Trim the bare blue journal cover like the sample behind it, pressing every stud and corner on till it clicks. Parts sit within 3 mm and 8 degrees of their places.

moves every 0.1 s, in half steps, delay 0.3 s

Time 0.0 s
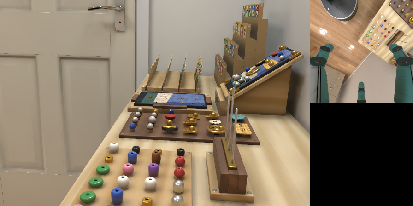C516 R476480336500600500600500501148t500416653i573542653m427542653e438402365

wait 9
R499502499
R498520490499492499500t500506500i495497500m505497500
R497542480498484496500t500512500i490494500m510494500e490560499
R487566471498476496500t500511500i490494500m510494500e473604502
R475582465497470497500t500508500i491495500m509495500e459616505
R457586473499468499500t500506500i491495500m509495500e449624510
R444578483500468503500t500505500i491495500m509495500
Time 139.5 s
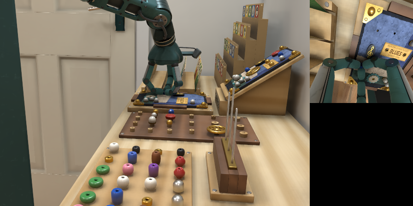C516 R509561486501600500466500406008t500488636i511506636m489506636e450475442

hold
hold
R497510497t500514491i482489485m518489485
R499496499t500505497i493496496m507496496
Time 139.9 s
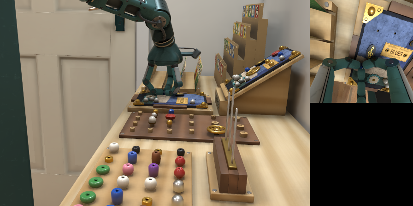C516 R509561486501600501466501406009t500488635i511506635m489506635e450475442

R500496500t500499500i500500499m500500499
R501494499t500498499i501501499m499501499
R499488499t500497499i502501499m498501499
R498480496t500500499i500500501m501500500
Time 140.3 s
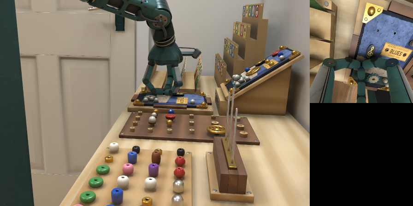C516 R509561486500600500466500406008t500488636i511506636m489506636e449475442

R497478486500494500500t500497501i503502501m497502501
R496476469500488500500i503502501
R493478444500482500500t500497501
R490482421500480500500m498501500
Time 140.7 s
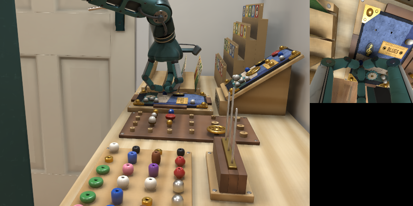C516 R509558485500600500467500406011t500486635i512507636m488507636e448475442

R485490411499480501500
R488494411499482501500
R488500411499482501500
R489504413499482501500
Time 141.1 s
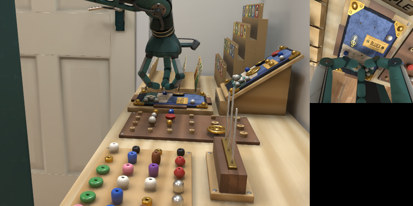C516 R507553472500600501479501402018t500483636i515509636m485509636e442474444

R491508422497484500500
R491512437497484500500
R493512455499488501500
R497510472499492501500
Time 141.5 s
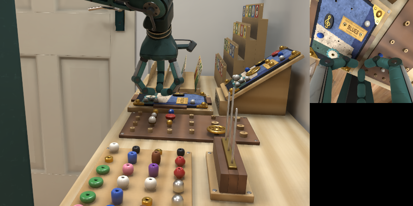C516 R504553454500600501492501400019t500483636i515509636m485509636e442474451

R498508484
R500506492
hold
hold
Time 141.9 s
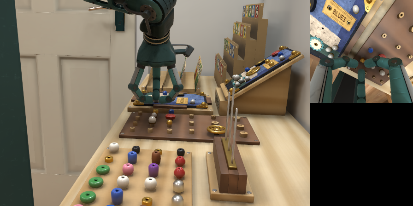C516 R503555445500600501501501400019t500483636i515509636m485509636e447474453

hold
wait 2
R500512500
R500524500
R500526500
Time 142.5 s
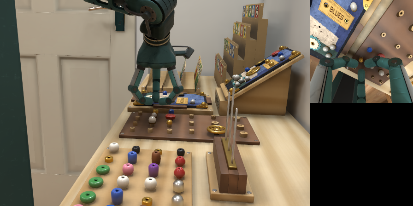C516 R503556444500600500500500400019t500483636i515509636m485509636e447475453

R500522500
R500516500
R500510500
hold
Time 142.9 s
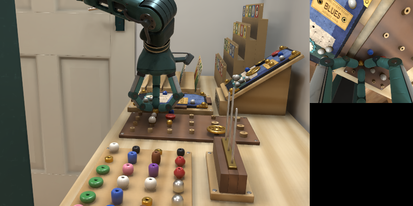C516 R503560444500600500500500400019t500483636i515509636m485509636e449475453

hold
R500500500t500503500i498499500m502499500
Rt500505500i496498500m504498500
Ri496498500
Rt500504500i496497500m504498500
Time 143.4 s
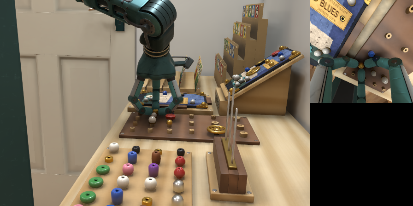C516 R503562444500600500500500400019t500483636i515509636m485509636e450475452

Rt500499500i499500500m504498500
Rt500499500i499499499m501500500
Rt500501499i497498498m502499498
hold
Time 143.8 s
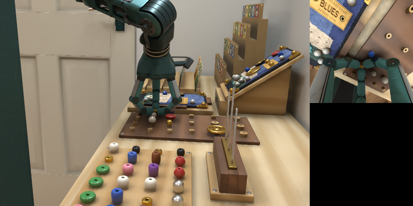C516 R503562444500600500500500400010t500487636i512507637m488507636e450475452

Rt500502499i497498498
hold
hold
R500496500
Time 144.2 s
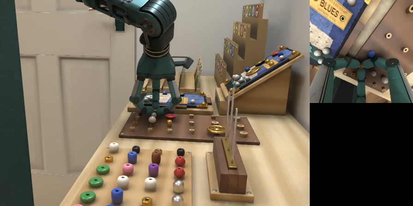C516 R503562444500600500500500400010t500486636i511506637m489506636e450475452

R500490500i498498498
R500484500
R501482501
R507480507500506500500
R513480515499512501500
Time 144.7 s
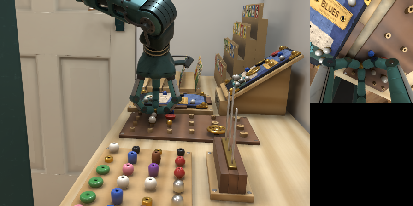C516 R503561444500600500500500400010t500487636i511506636m489506636e449475452

R528482532500520500500
R542484546500524500500
R551490554500526500500
R552498555501526499500
